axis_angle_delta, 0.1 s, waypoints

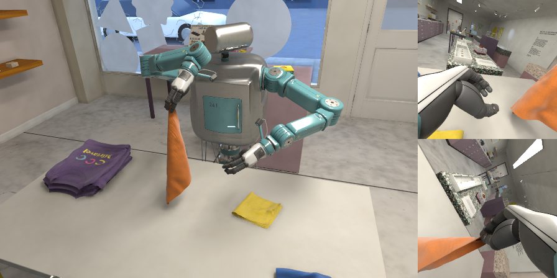R 589 -42 1214, 24 -41 -88, 97 11 22, 0, tips 13 46 122, 21 53 125, 4 53 124. L 583 160 1013, 4 -87 -50, -100 -4 -2, 30, tips 15 -24 124, 21 -69 126, 4 -69 125. Base. Camera 1458 420 1618, -82 -31 -48, -33 94 -4

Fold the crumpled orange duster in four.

right position: -0.4 -1.3 0.2; rotation: -1.00 0.00 0.00 15.4; thumb: 0.6 2.6 -1.4; index: -0.2 -2.1 -1.0; middle: 0.1 -1.0 -0.4
left position: 0.1 -2.6 -3.4; rotation: -0.90 0.25 -0.36 5.0; gripper: 3.0; thumb: 0.0 0.0 0.0; index: 0.0 0.1 0.0; middle: 0.0 0.1 0.0
base: 0.0 0.0 0.0
